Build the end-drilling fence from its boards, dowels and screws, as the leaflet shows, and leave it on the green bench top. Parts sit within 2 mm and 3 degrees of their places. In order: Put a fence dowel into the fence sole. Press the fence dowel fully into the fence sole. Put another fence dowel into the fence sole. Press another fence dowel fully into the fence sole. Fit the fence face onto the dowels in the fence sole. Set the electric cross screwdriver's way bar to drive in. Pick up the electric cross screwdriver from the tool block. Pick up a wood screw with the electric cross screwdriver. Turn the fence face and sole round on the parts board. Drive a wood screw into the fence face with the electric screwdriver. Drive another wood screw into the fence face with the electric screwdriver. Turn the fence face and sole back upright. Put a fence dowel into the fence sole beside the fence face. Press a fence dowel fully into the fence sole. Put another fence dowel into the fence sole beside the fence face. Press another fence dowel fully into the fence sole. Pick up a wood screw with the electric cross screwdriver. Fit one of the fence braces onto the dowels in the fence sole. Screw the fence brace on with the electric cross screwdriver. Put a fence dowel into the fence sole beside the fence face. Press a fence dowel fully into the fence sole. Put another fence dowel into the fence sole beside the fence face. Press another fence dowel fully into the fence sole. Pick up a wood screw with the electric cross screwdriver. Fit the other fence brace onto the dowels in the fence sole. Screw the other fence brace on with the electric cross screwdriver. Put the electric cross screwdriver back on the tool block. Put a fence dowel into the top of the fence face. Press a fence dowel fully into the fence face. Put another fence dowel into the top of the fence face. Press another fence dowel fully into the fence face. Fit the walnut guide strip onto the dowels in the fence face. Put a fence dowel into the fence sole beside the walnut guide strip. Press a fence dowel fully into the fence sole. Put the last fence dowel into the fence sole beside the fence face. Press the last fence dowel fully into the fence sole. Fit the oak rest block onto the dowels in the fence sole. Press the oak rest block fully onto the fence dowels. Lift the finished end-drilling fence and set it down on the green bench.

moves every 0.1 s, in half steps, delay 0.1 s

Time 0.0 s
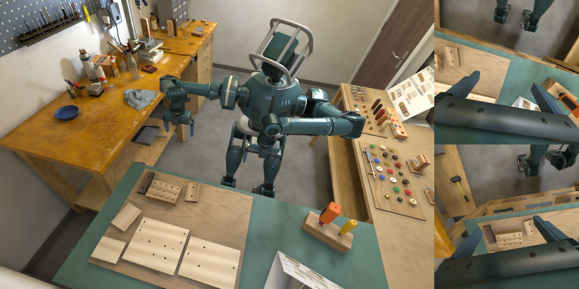C547 R466680432500600499598500481110e444657496 L553677387500600501598500481110e628626394

hold
R501500498
R500502494498506499500
R499506485494514500500
R499512474491524501500
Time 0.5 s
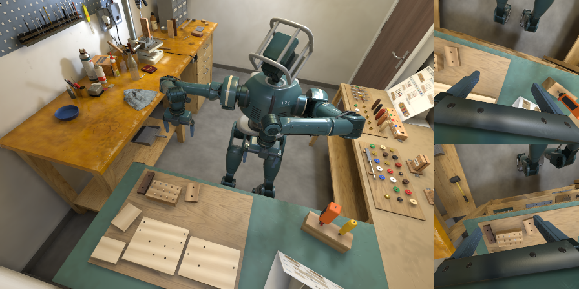C547 R466681430500600498598499478110e444658496 L553677387500600501598500481110e628626394

R502516462487532499500
R501520451484540498500
R502522443482548497500
R504524438479554494500
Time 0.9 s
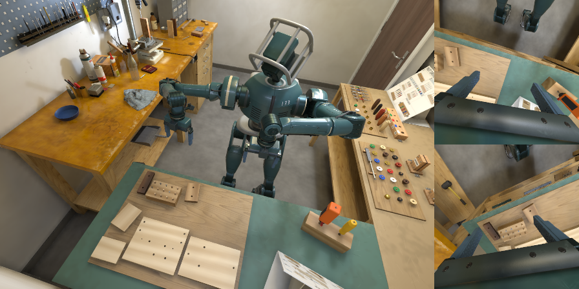C547 R466684422499599488588495453110e444660493 L553677387500600501598500481110e628626394

R505524431476558491500
R506522427473560487500
R509522426470562484500e503532475
R511522427471562480500
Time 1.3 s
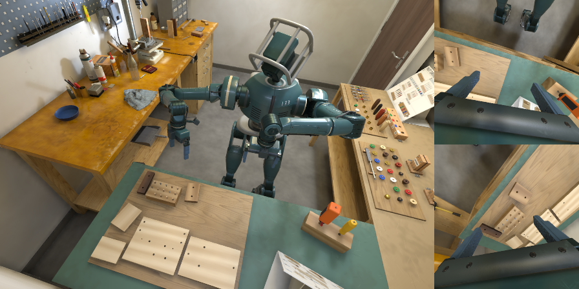C547 R467690405498595468554475420110e444668486 L553677387500600501598500481110e628626394

R512518428471562476500
R514514428469560473500
R514512435472554472500
R516510442473550470500
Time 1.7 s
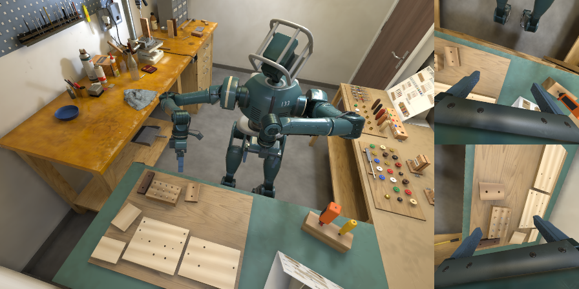C547 R469693391497588452515453413110e445674482 L553677387500600501598501481110e628626394

R515508448475544471500
R515506454478538474500
R512504462481532476500
R511502470484524479500
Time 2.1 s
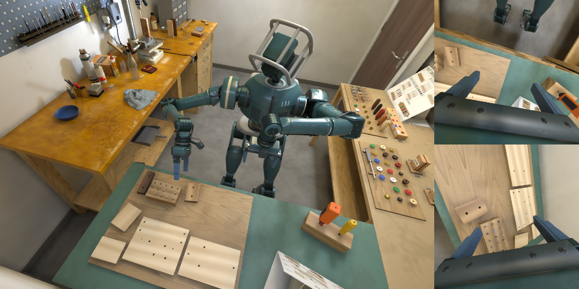C547 R473695379497578437474439425110e447681478 L553677387500600501598500481110e628626394

R509500478487518484500
R507502488492512488500
R505500493
R501500498
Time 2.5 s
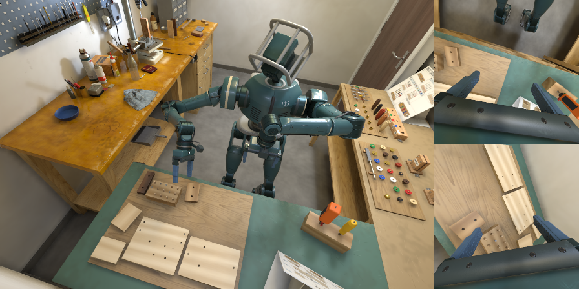C547 R474695376498574433461437432110e447684477 L553677387500600501598500481110e628626394

hold
hold
hold
R492508505507502494460 L515492493497500501500
R482518513514506486460 L536484484495500502500
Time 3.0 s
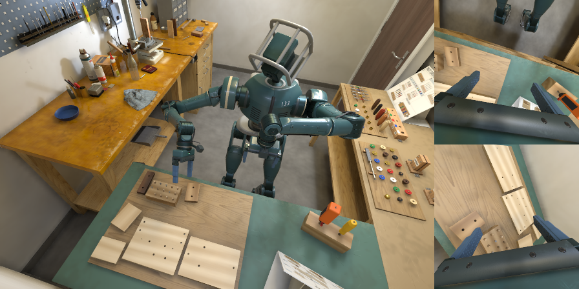C547 R474695376498574433462437432110e448684477 L553677387500600501598500481110e628626394

R473532520522512476460 L560474471492500505500
R464546527531514469460 L578468463489500507500e584488509
R458560531535516464460 L588464459486500508500e594488517
R458568531535516464460 L591466458485500507500
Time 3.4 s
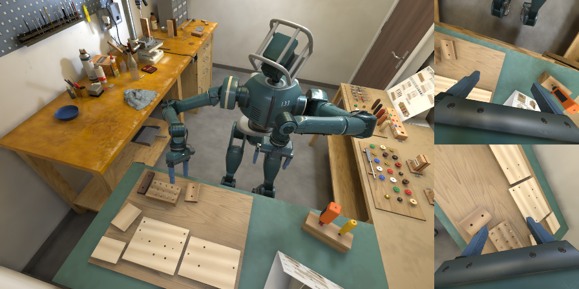C547 R468702380507583445448456427078e447683478 L565672381496600495598503481110e641624395

R458576531534516466460 L594468456485500505500
R463574529531514469460 L594468456485500505500
R473558522524512477500 L594472454485500507500
R484536513514508486500 L594476454486500508500e581516535
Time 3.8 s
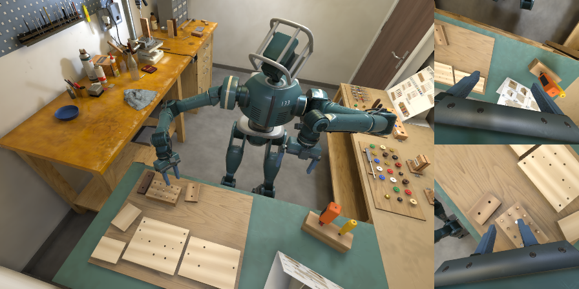C547 R460717386525590465432490427042e448684479 L585665371491598483598506480110e661625400

R493516506507502494500 L596480455486498508500
L596484455485498507500
L596488455485500505500
L596492455485500505500
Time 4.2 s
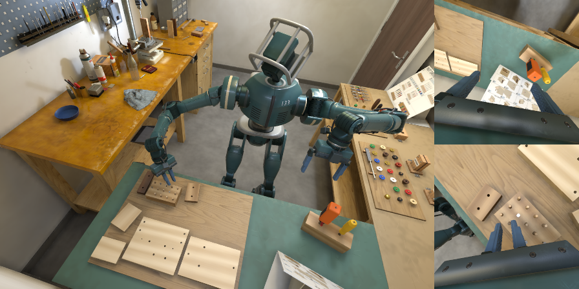C547 R458722388530590470430500429020e448686478 L605660361485595472597510480110e679630408

L596494455485500507500
L591496458486500508500
L572498467490500505500e535522532
L547498477492500503500e521510523
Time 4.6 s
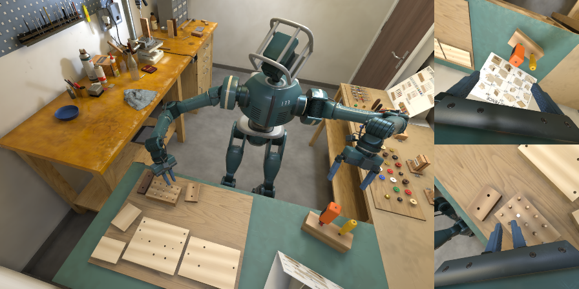C547 R458722388530591470430500429020e448686478 L626659352480590463597513479110e691638416

L524498488
hold
hold
hold
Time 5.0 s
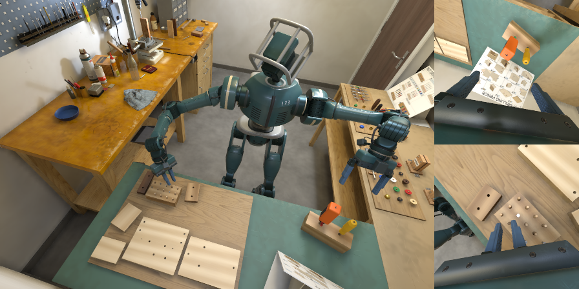C547 R458722388530591470430500429020e448686478 L633659348478589460597514478110e694640419

hold
hold
hold
R499506497
R500514496
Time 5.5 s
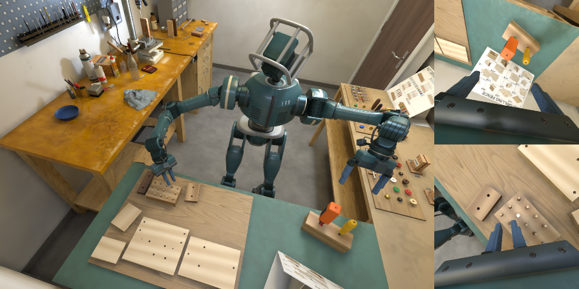C547 R458722388530591470430500429020e448686478 L632659349478589460597514478110e694640419

R500522494500502500500
R500526496
R499526497
R498524499
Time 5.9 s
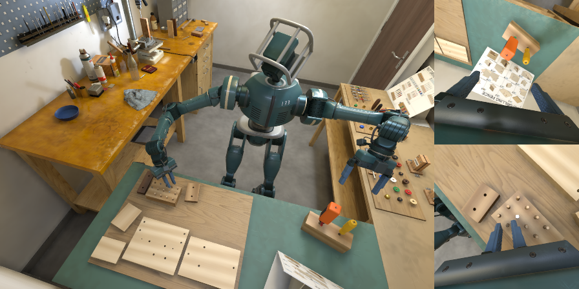C547 R458726387530591470429500429020e449687478 L632659349478589460597514478110e694640419

R500518500
R500512500
R500506500
hold
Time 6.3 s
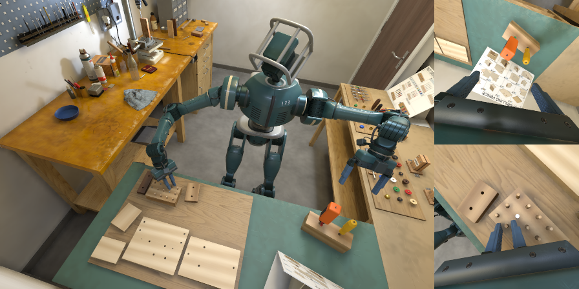C547 R457730387530591470429500429020e449689478 L632659349478589460597514478110e694640419

hold
R500502500502500501480
hold
hold
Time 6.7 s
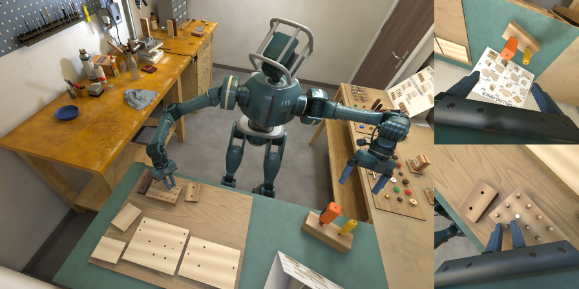C547 R457730387529591470429500429014e449689478 L632659349478589460597514478110e694640419

hold
hold
hold
hold
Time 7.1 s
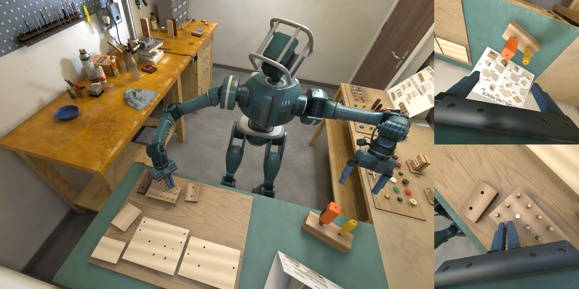C547 R457730387529591470429500429006e449689478 L632659349478589460597514478110e694640419

hold
hold
R500492500
R500482500
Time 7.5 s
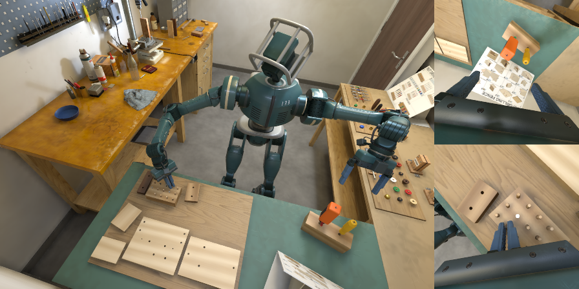C547 R457730387529591470429500429006e449689478 L632659349478589460597514478110e694640419

R501466498
R501454498
R498440499
R498432499
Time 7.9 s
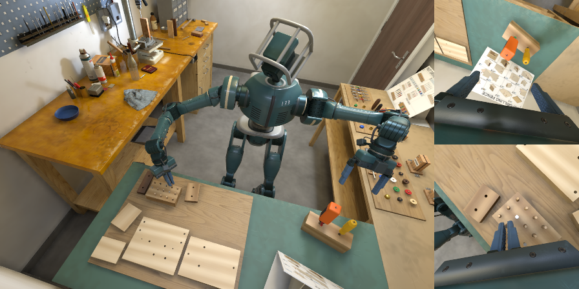C547 R457722387529591470429500429006e449687477 L632659349478589460597514478110e694640419

R501442498
R501458498
R500478500
hold
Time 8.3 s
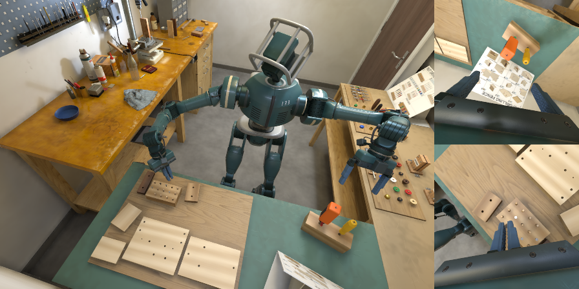C547 R457711387529591470429500429006e448683475 L632659349478589460597514478110e694640419

hold
hold
B501498503
B504493512
B508486525
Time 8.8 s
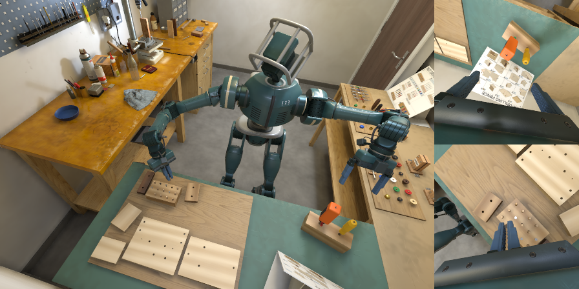C547 R458710386530591471430500429006e448683474 L633659349478589459597514479110e694640419

B512479538
B516474547
B519470554
B520468557
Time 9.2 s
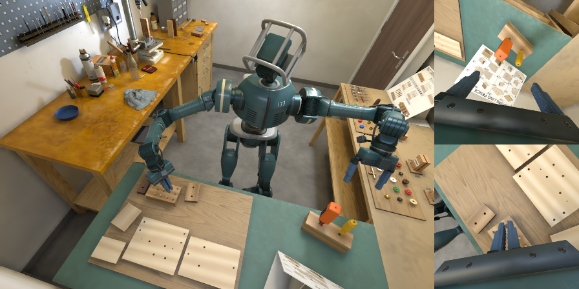C547 R460710368533591474439500421006e441683458 L639659352483589457599514490110e691640428

B519468558
B518471554
B516475547
B513479537
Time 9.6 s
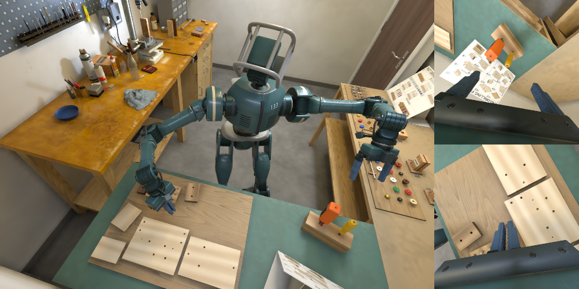C547 R467711344537591480453500412006e433683428 L646659358491589455599514507110e685640442

B508486526
B504493513
hold
hold
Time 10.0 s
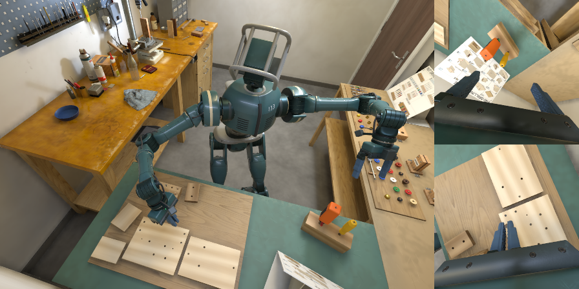C547 R471711334538591483459500409006e431683413 L648659360494589454598514514110e681640448

hold
hold
hold
R485504494500506500500
R468508488500512500500
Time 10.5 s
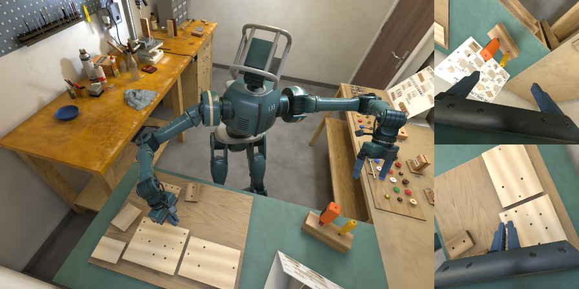C547 R471710335538591483459500409006e431683414 L648659360494589454598514513110e681640448

R447518482500518500500
R432526476500522500500
R424536473499526502500
R426544474499526502500
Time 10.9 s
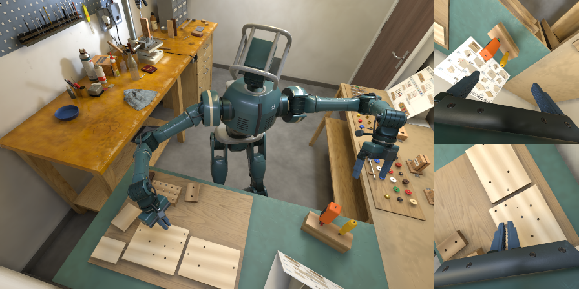C547 R461714331536591478448500415006e430682415 L648659360494589454598514513110e681640448

R429550477499524502500
R435550480500522500500
R453542484500516500500
R470528489499510502500
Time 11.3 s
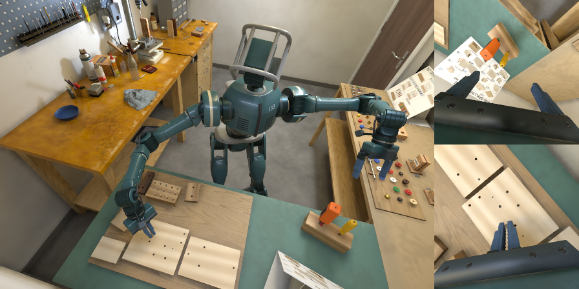C547 R446724326531591472433500426006e430684416 L648659360494589454598514513110e681640448

R483514494499506502500
hold
R500500500
hold
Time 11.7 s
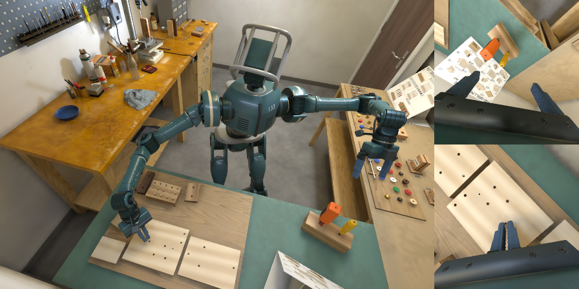C547 R441728324529591470429500429006e431685415 L648659360494589454598514513110e681640448

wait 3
R504502501498500499500
R506504502497500497500
R506506502
R504510501499500497500
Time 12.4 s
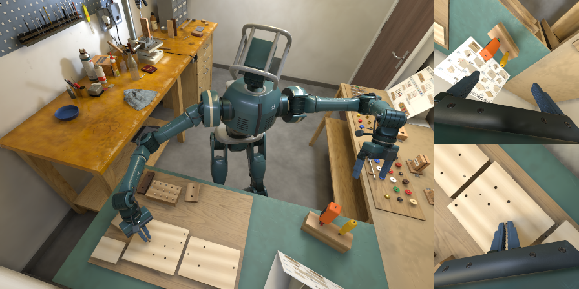C547 R442729325530590470429500429006e431685416 L648659360494589454598514513110e681640448

R502514501
R502518501
R500518500
R500518500
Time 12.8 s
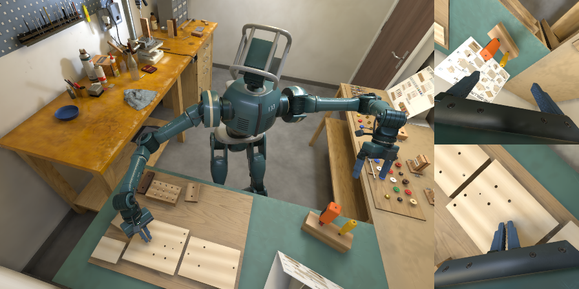C547 R443731325531590469429500429006e431686417 L648659360494589454598514513110e681640448

R500512500
R500508500
hold
R499506502
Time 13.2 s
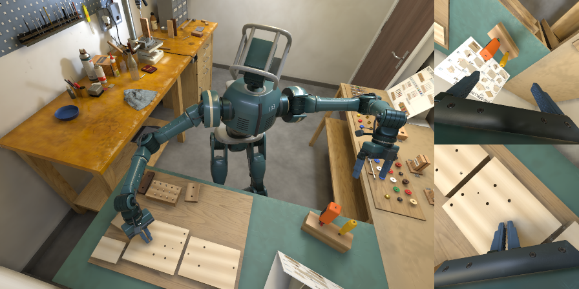C547 R443734325531590469429500429006e431687417 L649659360494589454598514513110e681640448

hold
hold
hold
R501498498500500500514
